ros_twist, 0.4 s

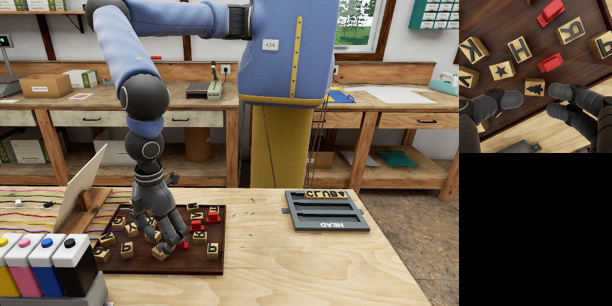R 897 -209 54, -1 -1 -100, 34 94 -1, 32, tips 0 -28 159, 15 27 160, -15 27 160. Base. Camera 1360 93 554, -87 -23 -44, -25 97 0

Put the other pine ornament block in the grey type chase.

twist: {linear: {x: 0.001, y: 0.000, z: -0.025}, angular: {x: 0.00, y: 0.00, z: 0.00}}
gripper: {position: 0.033}
thumb: {thumb_x: 0.000, thumb_y: 0.000, thumb_z: 0.000}
index: {index_x: 0.000, index_y: 0.000, index_z: 0.000}
middle: {middle_x: 0.000, middle_y: 0.000, middle_z: 0.000}
cmd_vel: {linear: {x: 0.000, y: 0.000}, angular: {z: 0.000}}
